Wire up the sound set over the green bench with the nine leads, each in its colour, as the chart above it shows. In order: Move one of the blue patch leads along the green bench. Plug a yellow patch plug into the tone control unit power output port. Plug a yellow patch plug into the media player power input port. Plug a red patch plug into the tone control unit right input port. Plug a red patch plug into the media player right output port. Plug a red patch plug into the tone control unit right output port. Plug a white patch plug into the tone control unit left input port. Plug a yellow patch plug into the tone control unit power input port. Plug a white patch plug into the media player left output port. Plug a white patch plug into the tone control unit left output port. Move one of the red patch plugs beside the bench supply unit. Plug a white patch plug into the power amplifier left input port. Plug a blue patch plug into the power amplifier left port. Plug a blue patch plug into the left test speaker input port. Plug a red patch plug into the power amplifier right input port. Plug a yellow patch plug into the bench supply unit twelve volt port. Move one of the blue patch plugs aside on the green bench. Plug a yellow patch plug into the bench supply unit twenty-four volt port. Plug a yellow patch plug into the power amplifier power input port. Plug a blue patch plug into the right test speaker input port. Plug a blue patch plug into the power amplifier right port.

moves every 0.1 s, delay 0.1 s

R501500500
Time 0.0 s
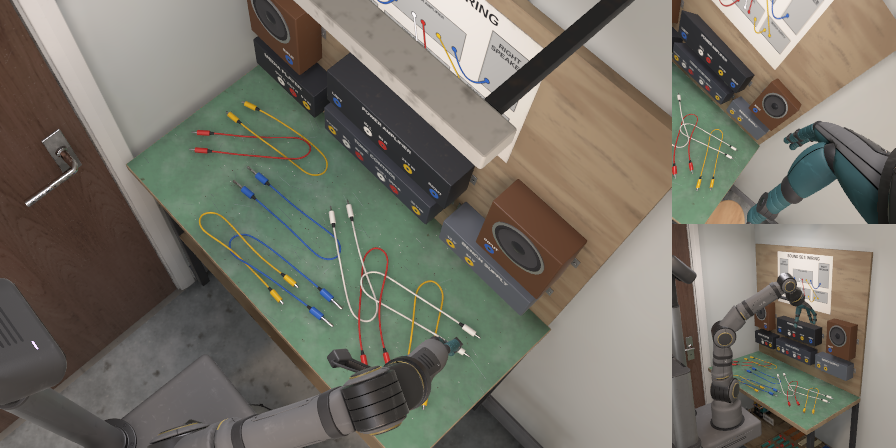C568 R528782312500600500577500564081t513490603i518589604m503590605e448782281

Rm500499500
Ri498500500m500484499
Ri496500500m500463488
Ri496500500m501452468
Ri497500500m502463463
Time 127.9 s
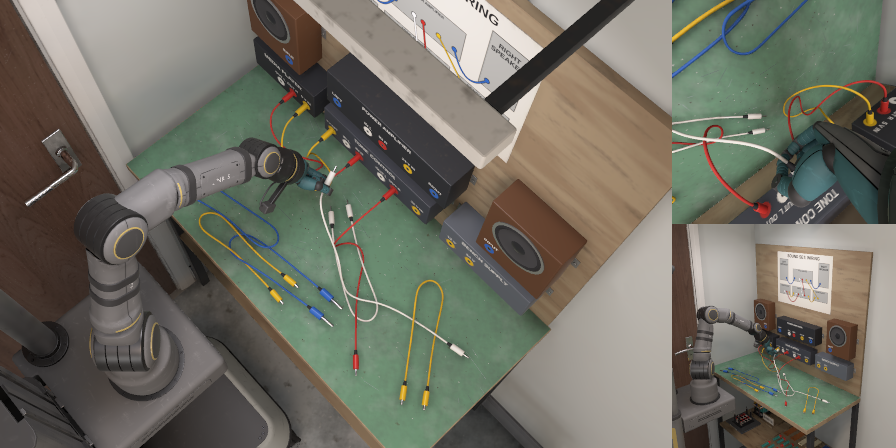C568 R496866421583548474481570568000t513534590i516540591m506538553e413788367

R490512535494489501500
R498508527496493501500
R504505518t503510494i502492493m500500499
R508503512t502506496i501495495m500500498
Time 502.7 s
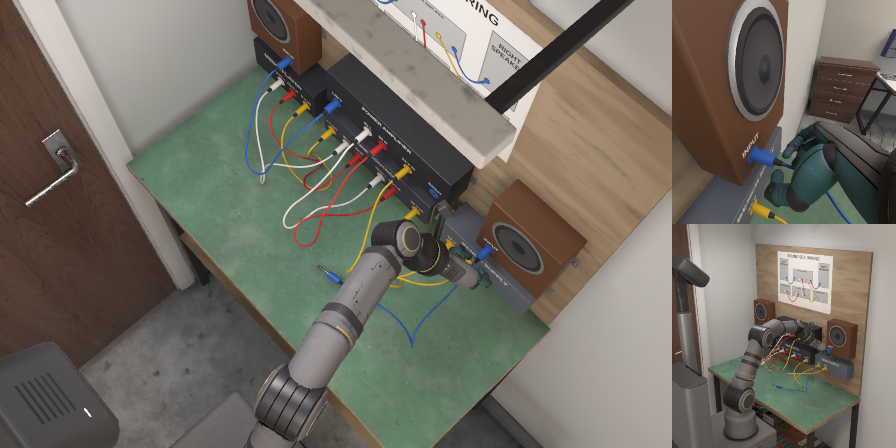C568 R560842373541577549563515424010t515524590i515556591m506537562e482792302

R493483493500499500500
R489483493500495499500
R485489494500490498500
R481498497500485497500
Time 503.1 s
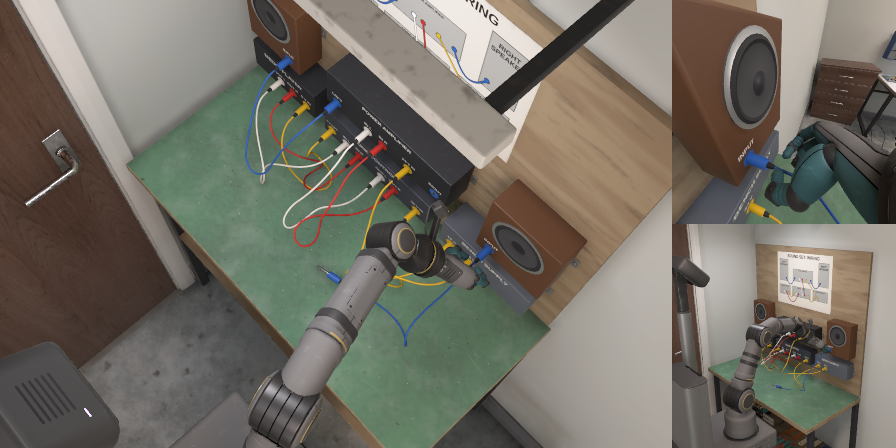C568 R557837371540577550566514426010t515524591i515555591m506537563e480790300

R478504498500481497500
R476508499500478497500
R475509499500477496500
R475510500500477496500
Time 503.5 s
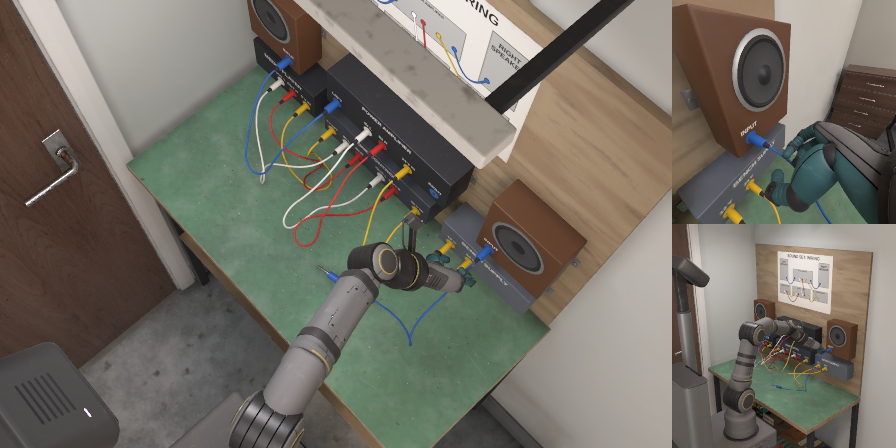C568 R549839371530575558582511444010t515524591i515555591m506537563e474785292

R475510500501477496500
R475510500501477497500
R475510500501477497500
R475510500501478497500
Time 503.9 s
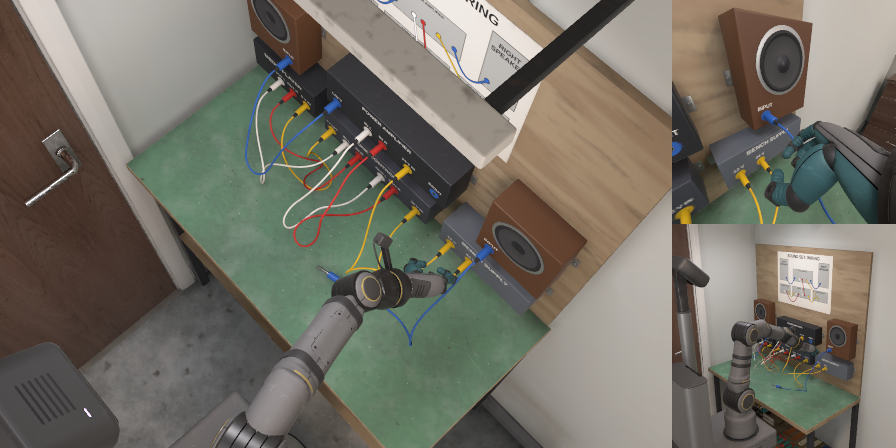C568 R539842371516574566595507469010t515524591i515555591m506537563e468783284

R475510500502478497500
R475510500502477497500
R476510501503477497500
R476510501503477497500
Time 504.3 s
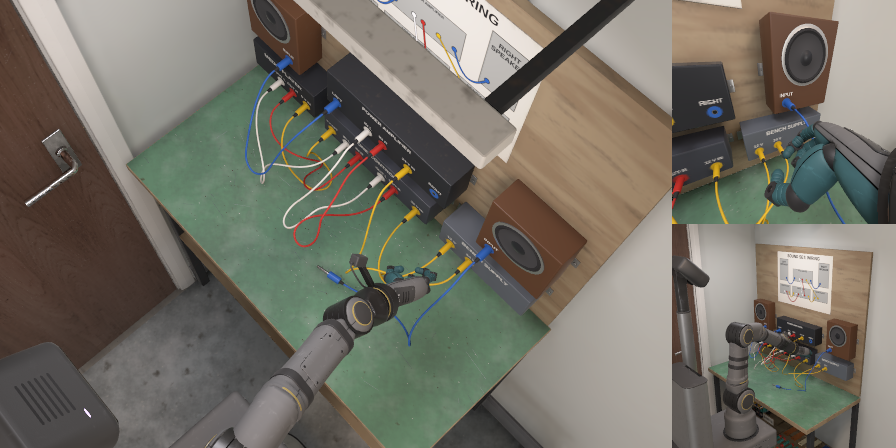C568 R530846371501572569600503496010t515524591i515555591m506537563e464781278

R476511501503477498500
R477512500503477498500
R479513500503477498500
R478517498502478498500
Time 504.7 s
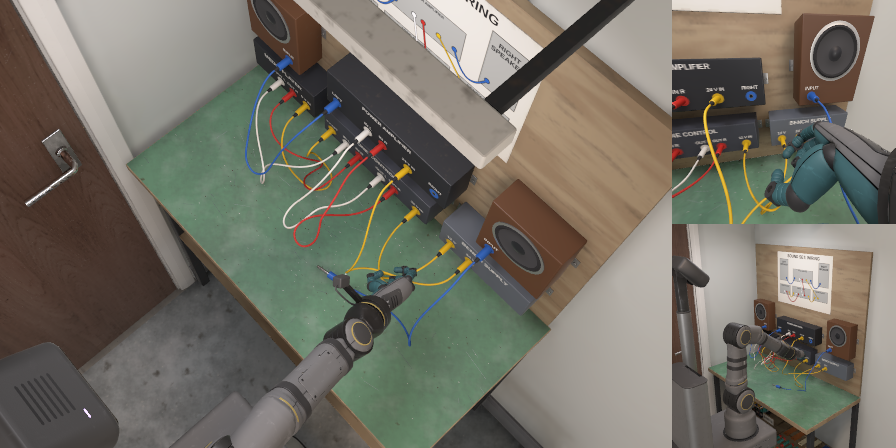C568 R521849371483570570597499524010t515524591i515555591m506537563e462781276

R476522497501477499500
R475528495499477500500
R476532493498477500500
R476536491497477500500
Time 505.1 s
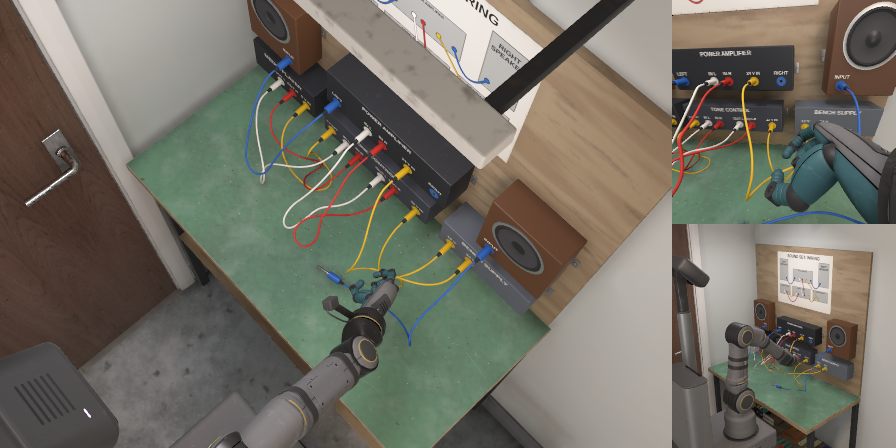C568 R511857370466570563587498550010t515524591i515555591m506537563e464781277

R477537490497477500500
R478537490497477500500
R479537491498478499500
R482540492498481499500
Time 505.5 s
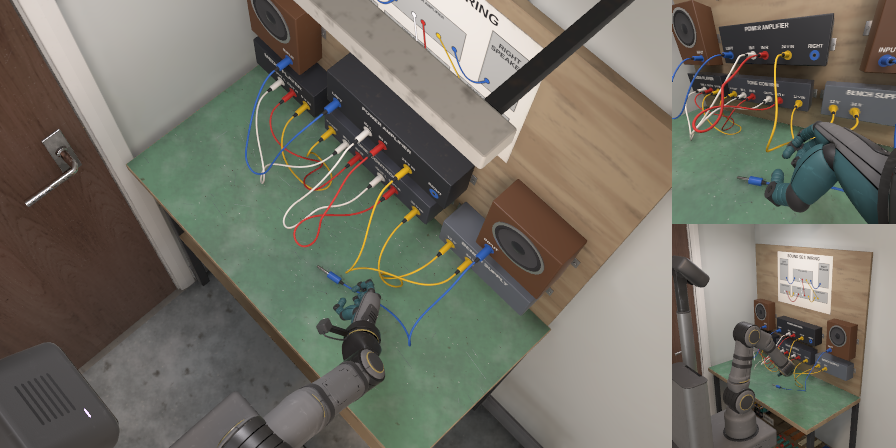C568 R502870366450572549569499572010t515524591i515555591m506537563e471783282

R486544494498485500500e533514522
R491548496499491500500
R496549500
R501540507
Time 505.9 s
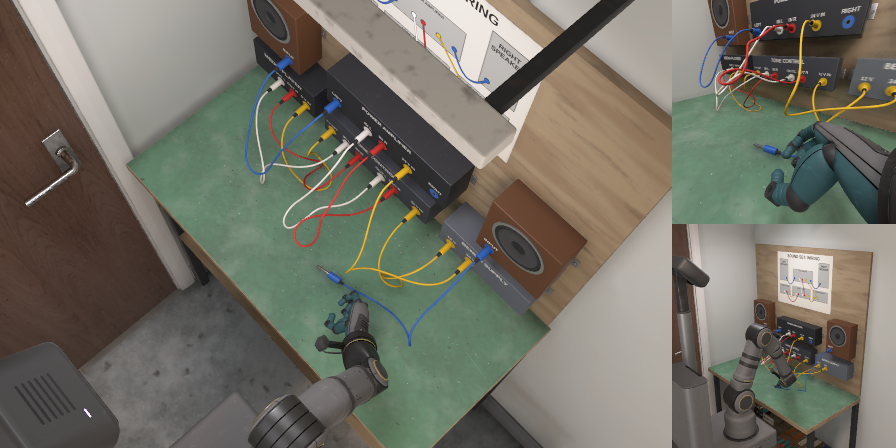C568 R497886364443573539556500583010t515524591i515555591m506537563e482787290

R505528516
R508514524
R510506529
R511501531
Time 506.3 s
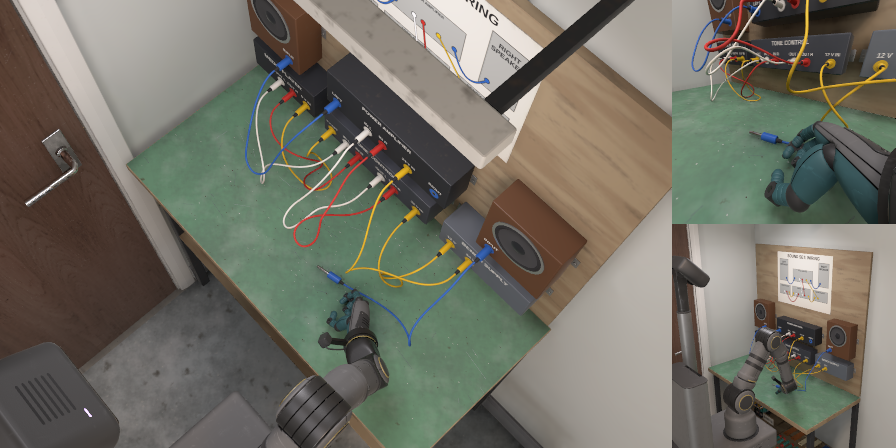C568 R498896368443573538556500583010t515524591i515555591m506537563e490794298

R510499531
R508499525
R506499518
R504499510
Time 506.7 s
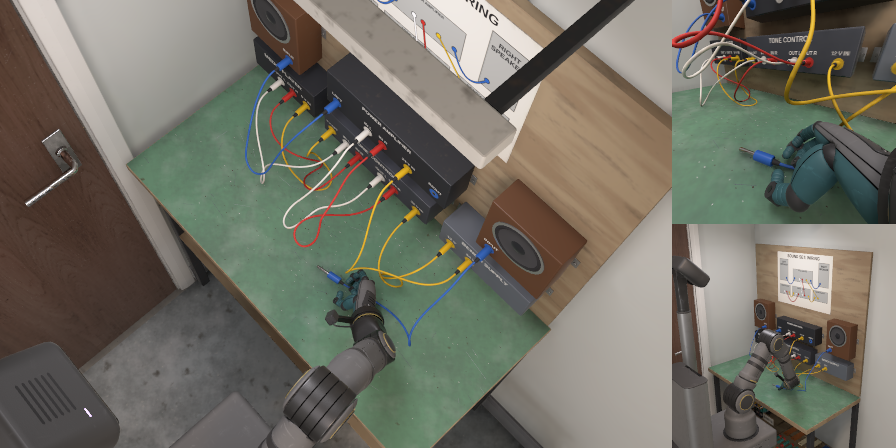C568 R502896380443573538556500583010t515524591i515555591m506537563e492798303

R503499505
R502499503500500500500
hold
hold
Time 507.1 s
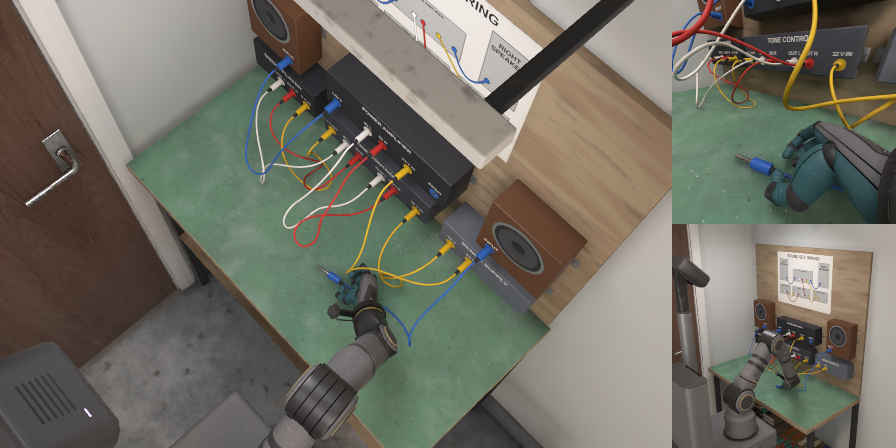C568 R503896382443573538556500583010t515524591i515555591m506537563e493799304

hold
R499504501500498500500
R497509502500497500500
R497511502500497500500
R497511501
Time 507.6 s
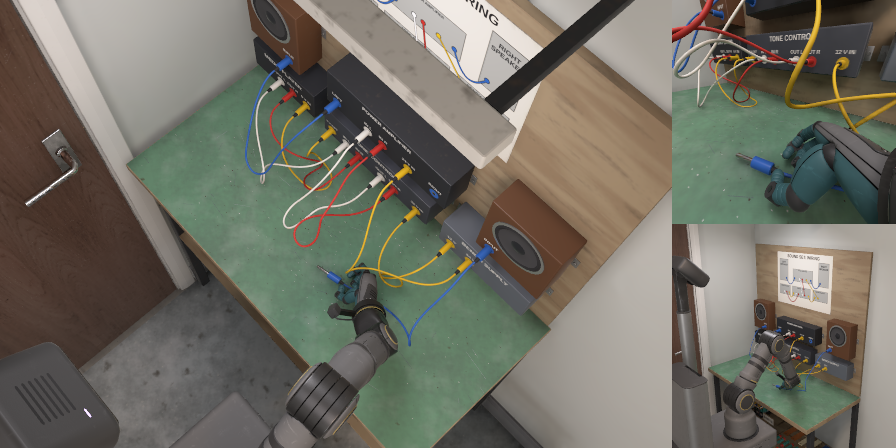C568 R502897383443573537554500584010t515524591i515555591m506537563e494800305

hold
hold
R500501500
Rt500503500i500497500
Rt500505500i500495500
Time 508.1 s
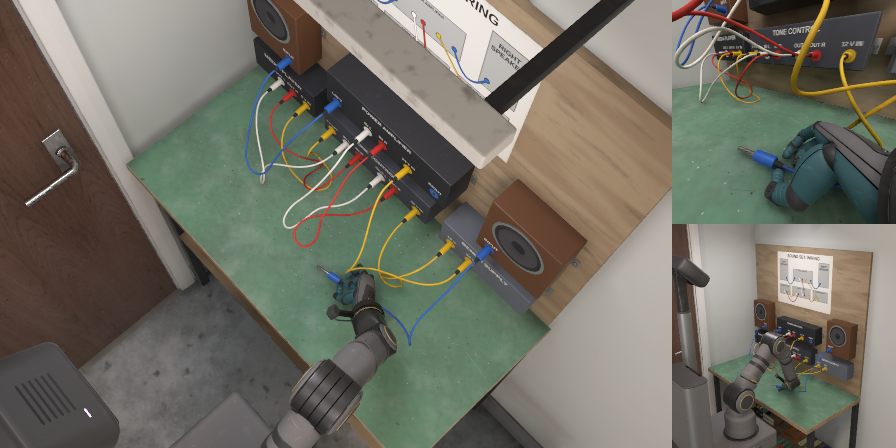C568 R501900383442573536553500585010t515524590i515555591m506537563e495802306

hold
Ri500495500
Ri500496500
Ri500496500
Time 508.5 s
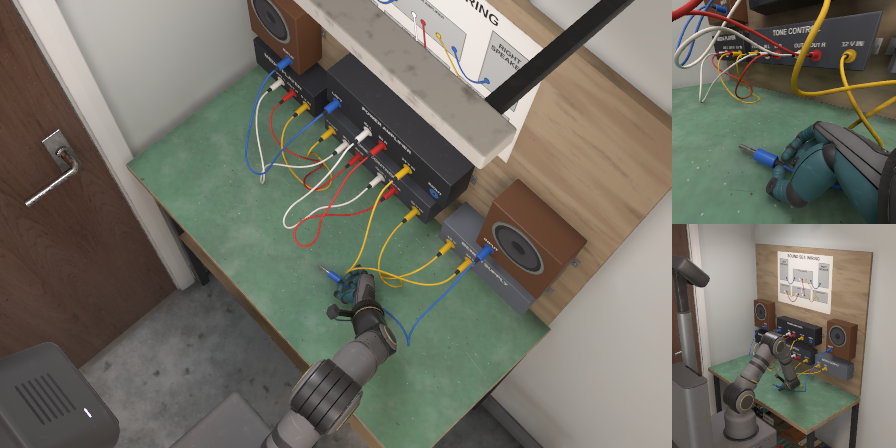C568 R501900383442573537553500585003t515528590i515551591m506537563e495802306

Rt499496500i500496500
Ri500496500
Ri500496500
Ri500496500
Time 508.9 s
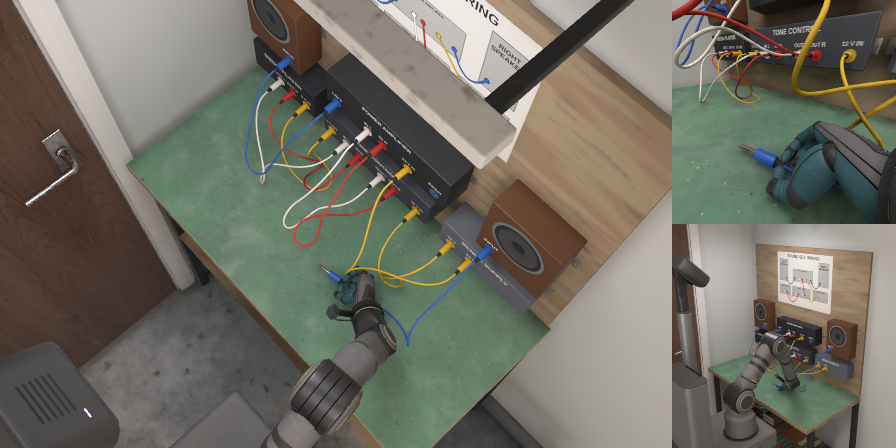C568 R501900383442573537553500585002t515527590i516546591m506537563e495802306

Ri501496500
Ri501496499
Ri500499500
Rt500507498i501494496m500500498
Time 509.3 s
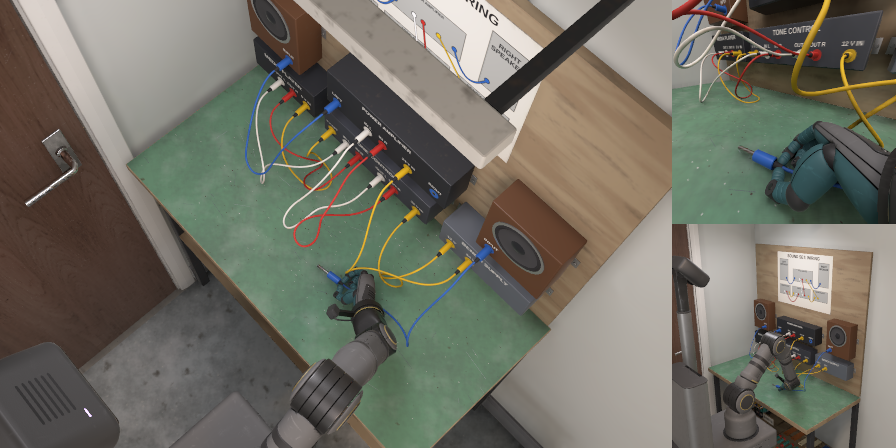C568 R501900383442573536553500585002t515526590i516542592m506537563e495802306

Rt501514494i502489491m500500497
Rt502518491i504485488
R501499500t501516492i503486489m500500497
R502495499t501512495i503489492
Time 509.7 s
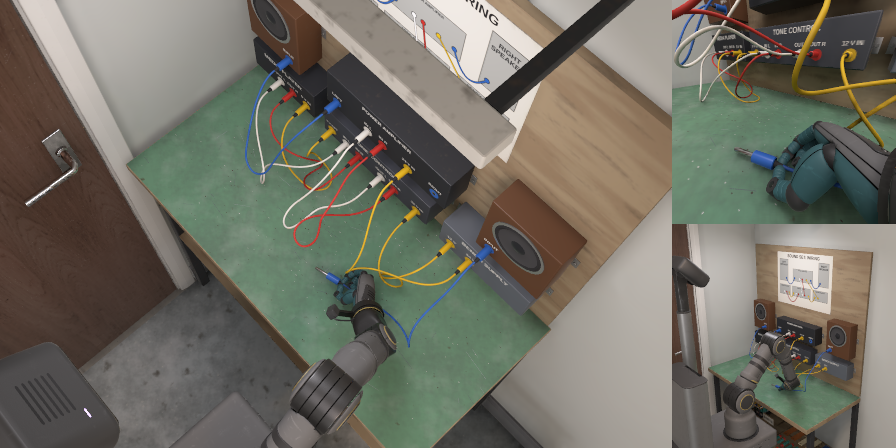C568 R501900383442573536553500585000t515528589i516541591m506537561e495802306

R502491497t500508497i502492495m500500497
R501488491
R499488484t500509497m500500497
R496491475i502491494
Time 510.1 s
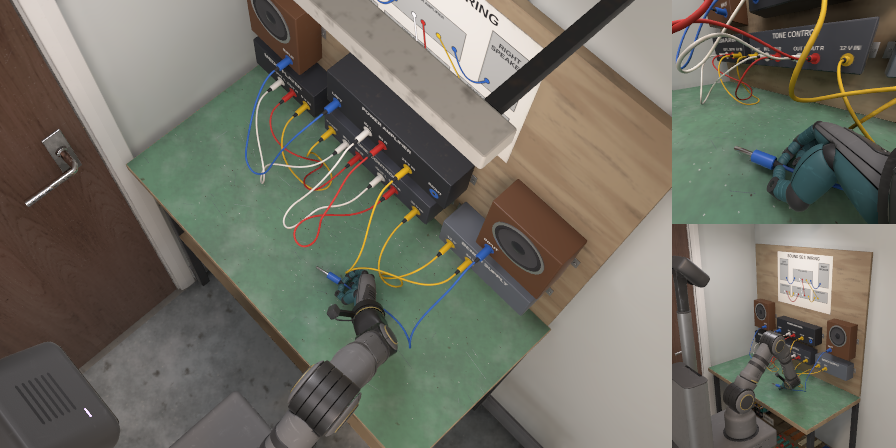C568 R502898382442573536553500585000t515528590i516541591m506537558e494800305

R493495469
R492497466m500500498
R492497466t501511495i502489492m500500498
R494491470t501513494i503488491m500500498
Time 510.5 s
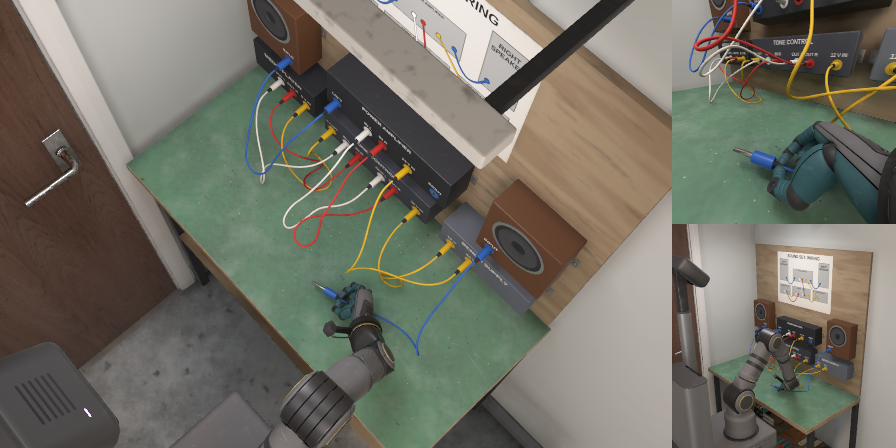C568 R500895372443573537554500584000t515528590i516542592m506537555e491796300

R496483476t501514493i503486490m500501498
R499477485t502516491i504485488
R500476492t502517490i504483486
R501483497t501514493i503487490
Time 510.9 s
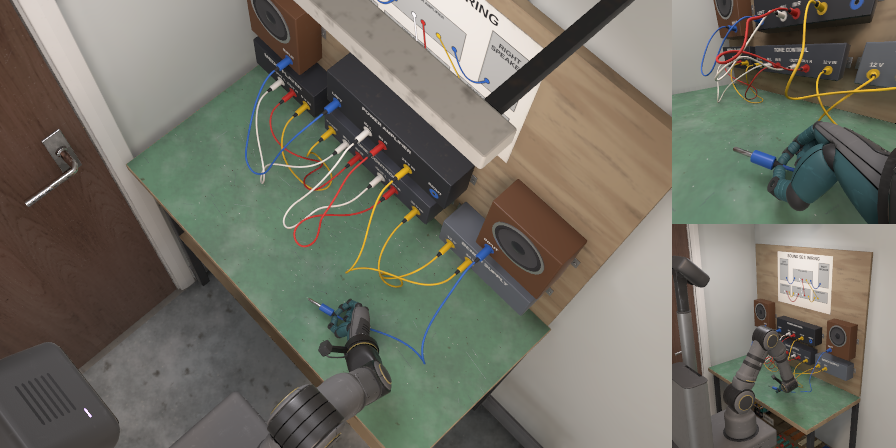C568 R498890363443573537554500584000t515529590i516542592m506538553e487790294

Rt501509496i502491494m500500499
hold
hold
hold
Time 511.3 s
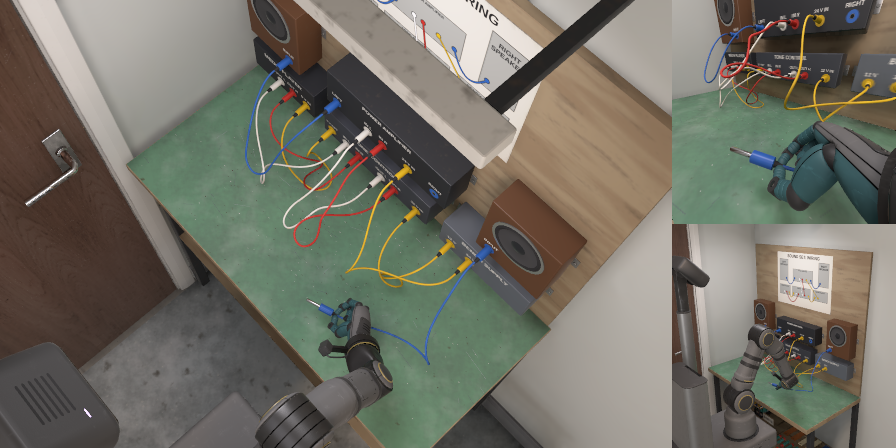C568 R498886363442573536553500585000t515529590i516541592m506538552e484788291

R501495500499502498500
R501489500497504496500
R501482499496508494500
R501477499495510492500
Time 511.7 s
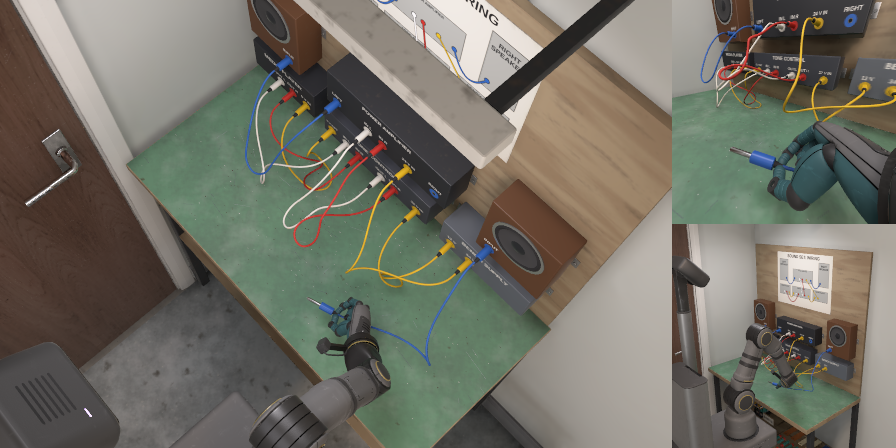C568 R499884363446575537556500583000t515529590i516541592m506538552e482787290

R502473499494513491500
R502469499494516490500
R503467500495518490500
R503466501496519490500
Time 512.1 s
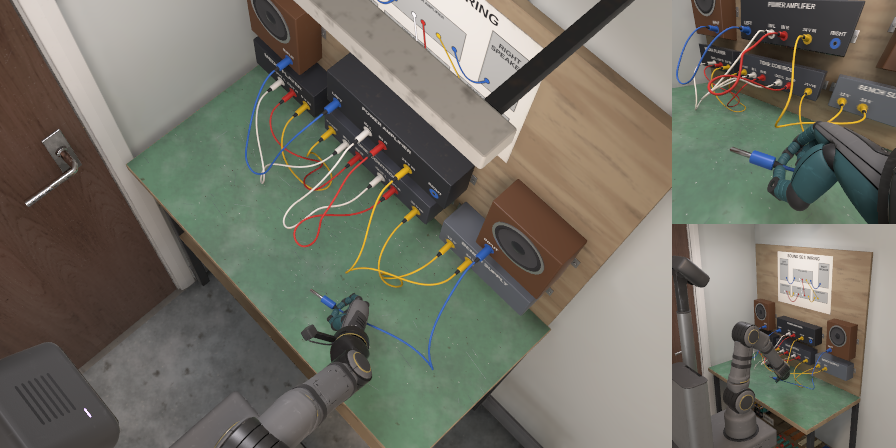C568 R499875362461583539569498572000t515529590i516541592m506538552e469782282

R505467503498520491500t501511495i502489492m500500501
R506468505499521492500t501509496i502491494
R507469506500521494500
R508470507501522496500
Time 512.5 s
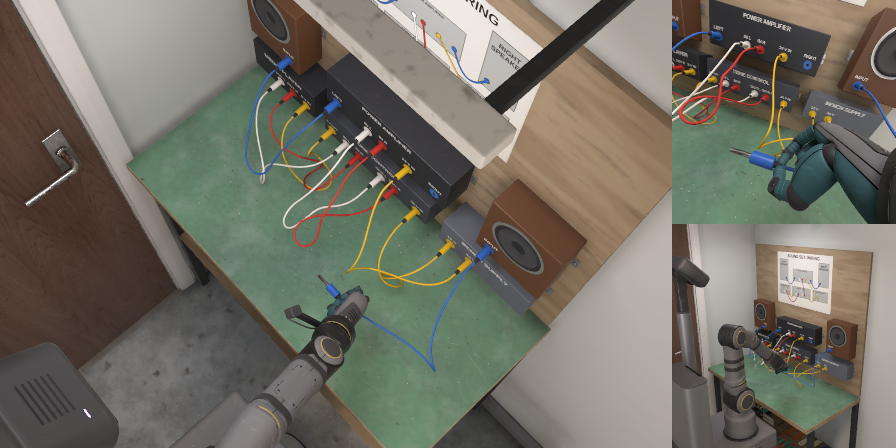C568 R502864364481588544584492553000t515529590i516541592m506538553e458781273

R509472508502522498500t501510495i502490493
R511474509502522499500t501509496
R511477510502522500500
R512480510502522501500
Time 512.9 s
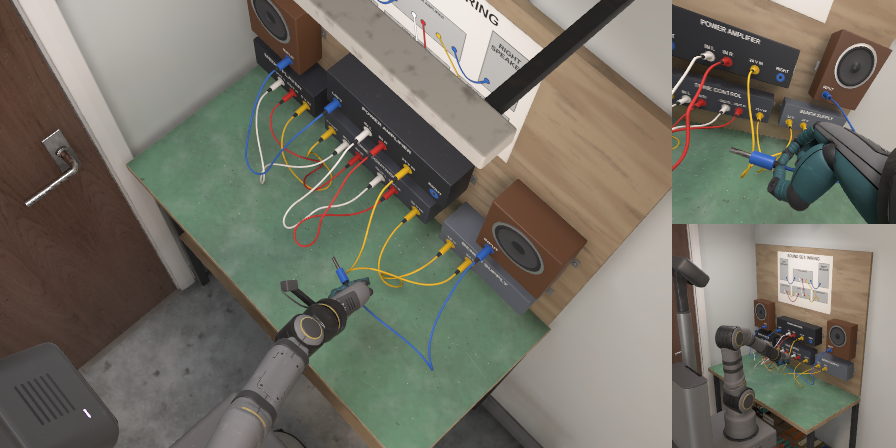C568 R505854367496587549595488529000t515529590i516541592m506538553e456781270

R512481511503522502500
R513482513503522503500
R514484515503522504500
R514485517504521504500t501510495
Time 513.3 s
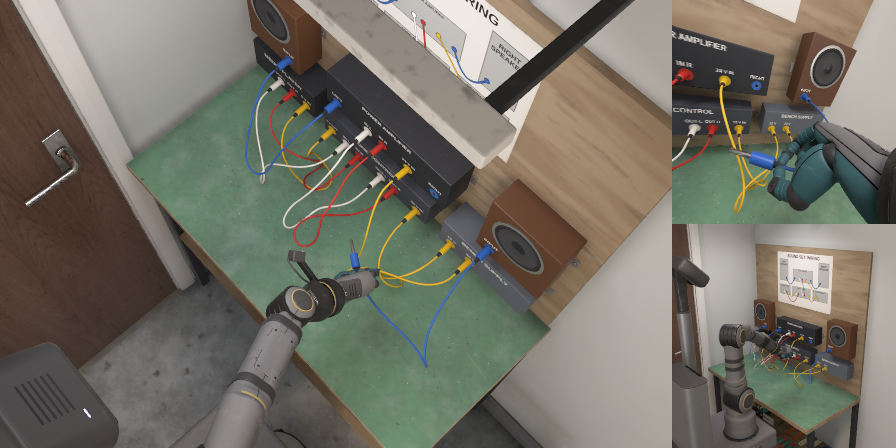C568 R510847371507585552600491502000t515529591i516541592m506538553e458781274

R515486517504521505500t502512494i503488491
R515487517505521505500t502514493i503487490
R516489517505521506500t502516491i503486488
R516491517505521506500t502517490i504484487
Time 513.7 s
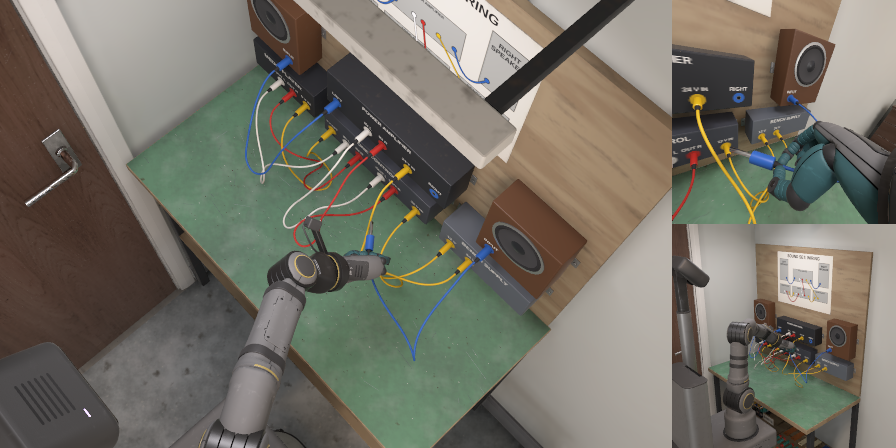C568 R515842377515583553597498476000t515529590i516541592m506538553e464782282

R516492517505521507500t502519489i504483486
R515494516505520507500
R515496515505520508500
R516498514504520508500
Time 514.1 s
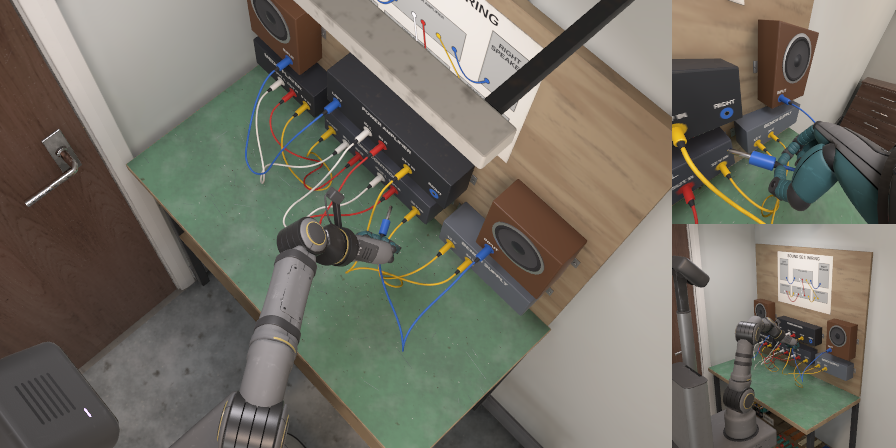C568 R520839383522582553588508452000t514529590i516541591m506538553e470785292

R516499513504520508500
R515500512504519508500
R512501511505517507500
R511501509505514507500
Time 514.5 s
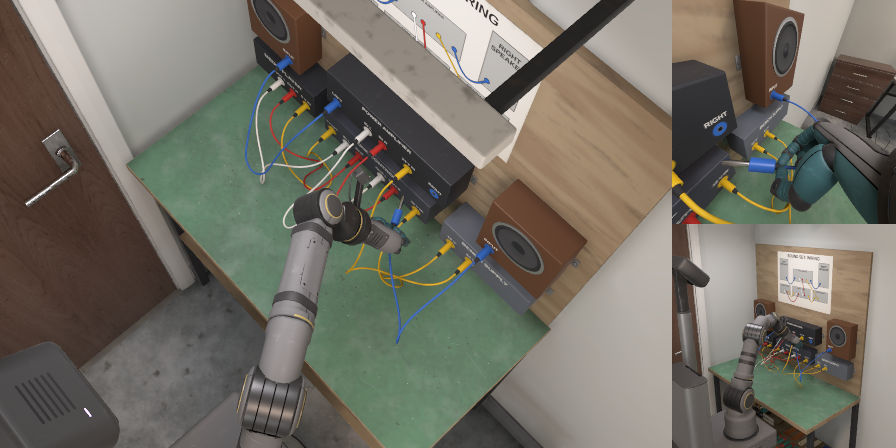C568 R526839388526582551572519433000t512530590i516540591m506538553e476790302

R509501507504511505500
R507500505503508504500
R504500503502506503500t506517491i504485488
R503500502t505512494i502488491m500500499
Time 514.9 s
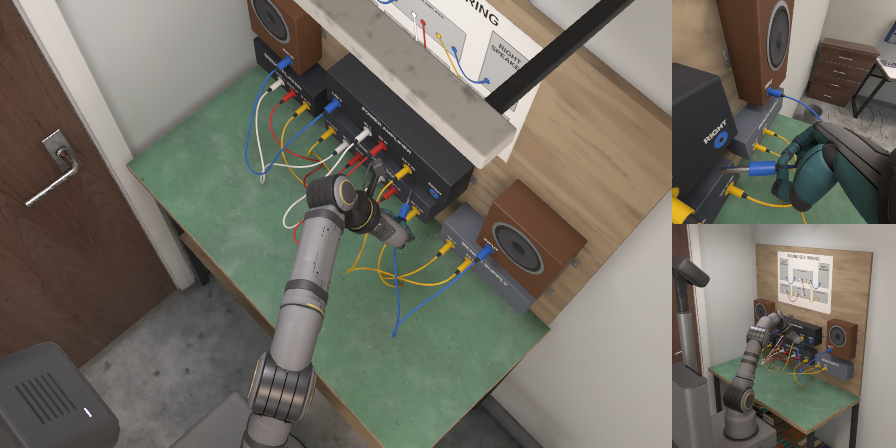C568 R528840391528581551561526425000t511530590i517540591m506538553e479795309

Rt505509496i502491494
R502499500500501500500
hold
Rm500500501
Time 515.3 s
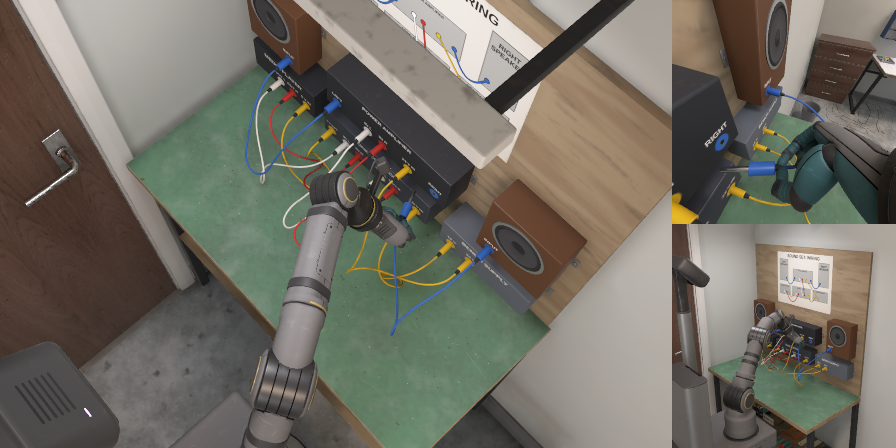C568 R529840391528581551559527424000t511529590i516540591m506538552e479796310

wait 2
R501500499
R502500497 B500502500
R504500495 B500504500
R505499494 B501507500
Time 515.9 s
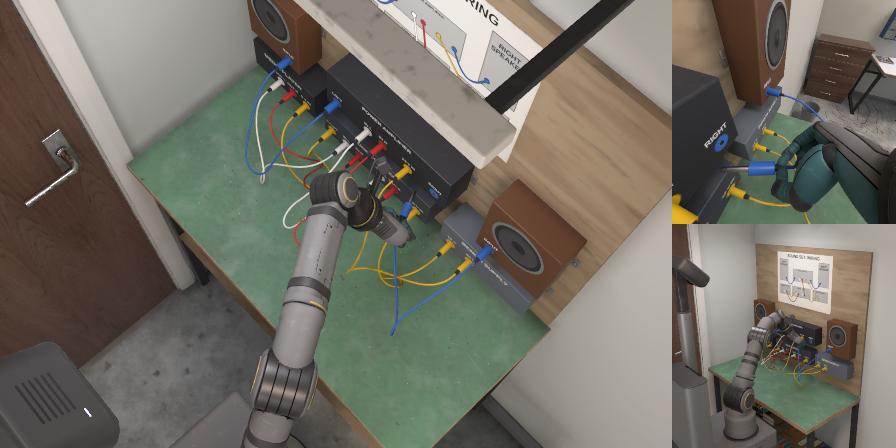C568 R529840391528581551559527424000t511529590i516540591m506538553e479796310

R506499492 B501509500
R508500490 B501511500
R509500488 B501512500
R510499486 B502513500
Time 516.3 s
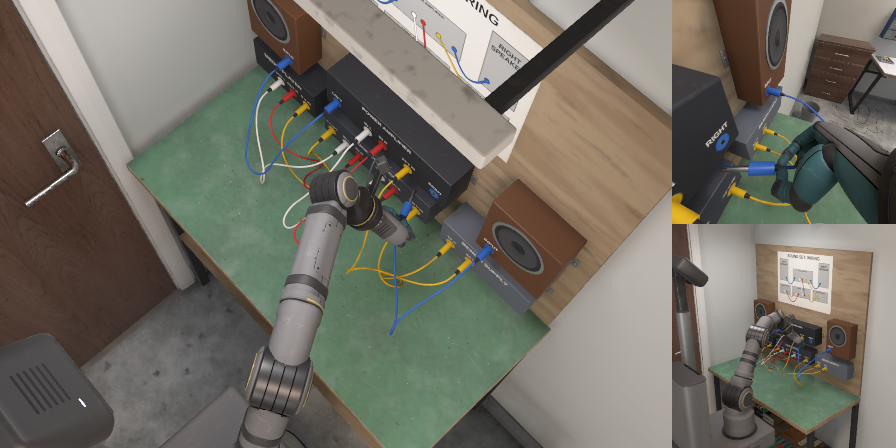C568 R529840391528581551559527424000t511529590i516540591m506538553e477795311

R511500485 B502514499
R511500484 B502516499
R512499483 B502517500
R512499483 B502516500
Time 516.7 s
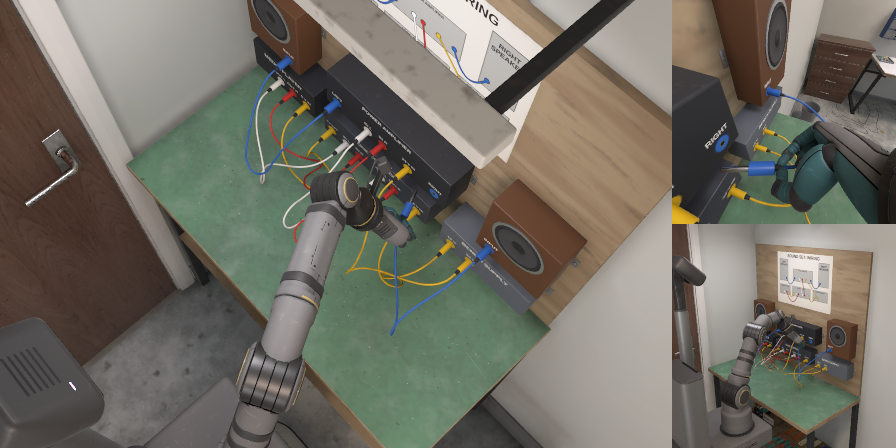C568 R529840391528581551559527424000t511529590i516540591m506538553e474792312

R512500483 B502516500
R512499483 B501516500
R511499485 B501515500
R510499486 B501514499
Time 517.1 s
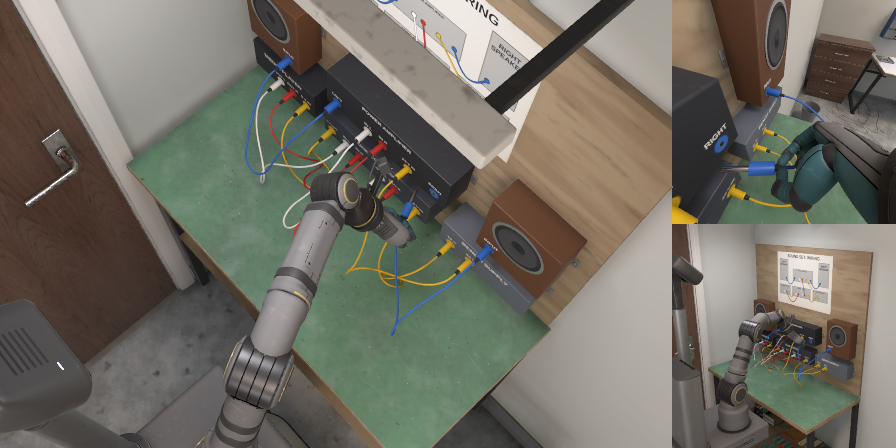C568 R529840391528581551559527424000t511529590i516540591m506538553e470790313

R510500487500500501500 B502512499
R509500489 B502511500
R508500490 B501509500
R506500492 B500507500
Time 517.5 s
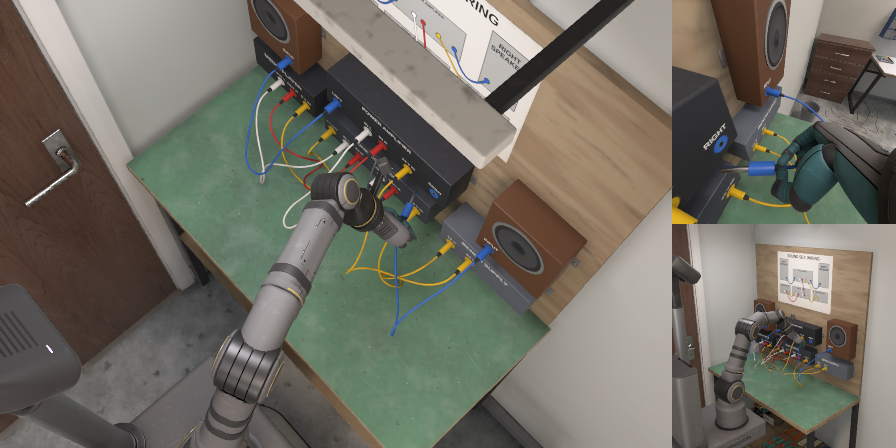C568 R529840391528581551558528424000t511529590i516540591m506538553e467789315

R504499494 B500505500
R503499496
hold
hold
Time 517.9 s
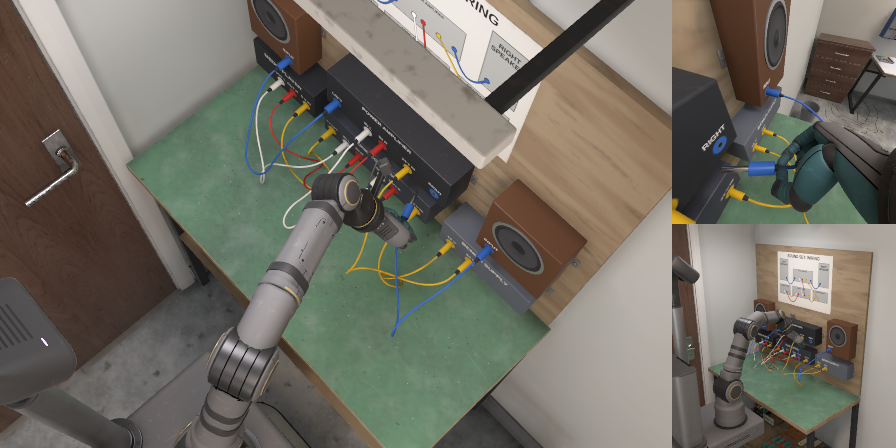C568 R529840391528581551558528424000t511529590i516540591m506538553e465788315

hold
hold
R501500500500502500500
R501500500500504500500
R501499500499508500500
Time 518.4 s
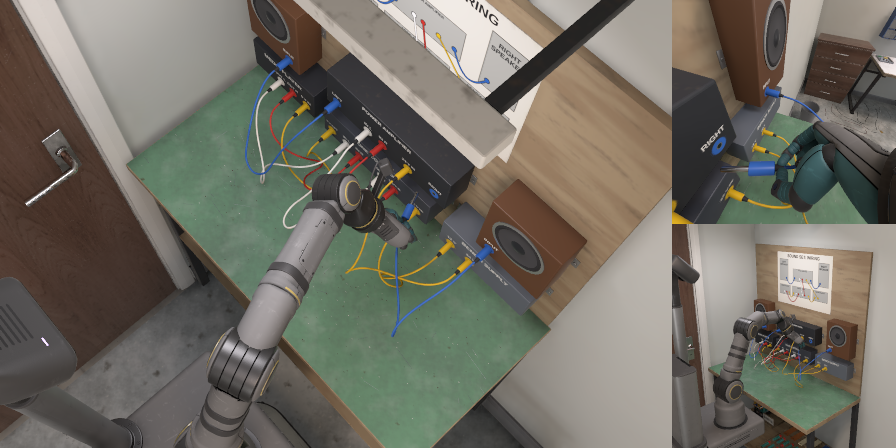C568 R530840390528581551558528423000t511529590i516540591m506538553e465788315

R501499501499511500500
R500499502499514500500
R501500502499516499500
R501500502499517499500
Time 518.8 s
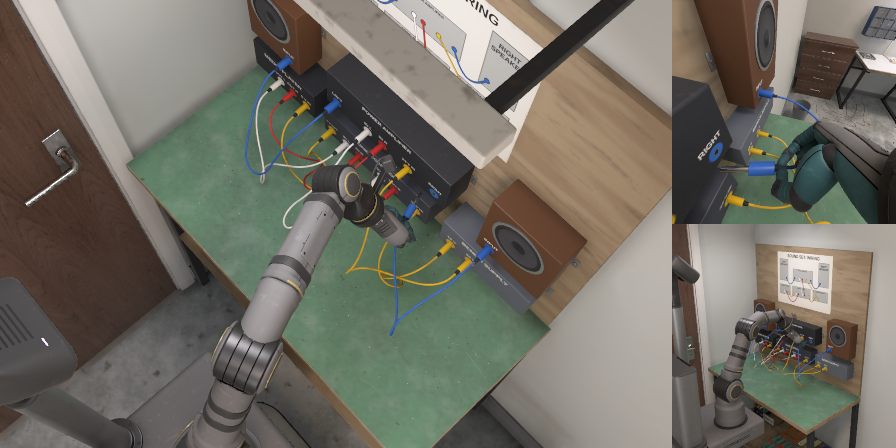C568 R530839391533582547550527418000t511529590i516540591m506538553e467790319

R501500502498516500500
R501499502499513500500
R501499501499510500500
R501499500500507500500
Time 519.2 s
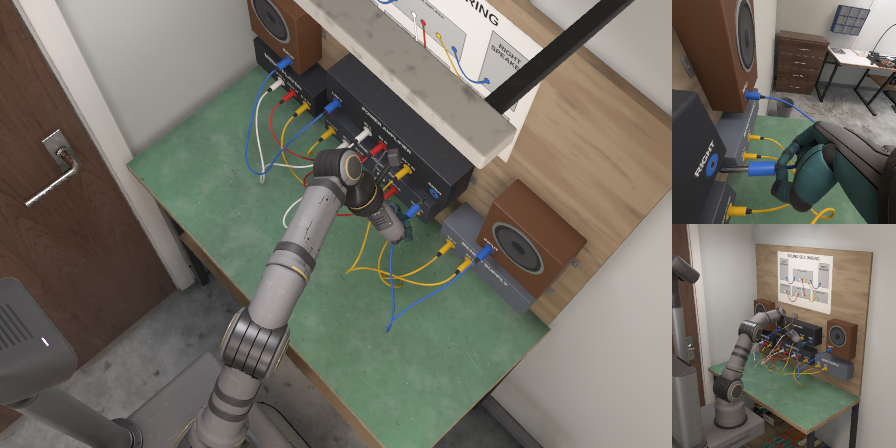C568 R530839391542582538532525409000t511529590i516540591m506538553e469795325

R501500500499504500500
R501500500500502500500
hold
hold
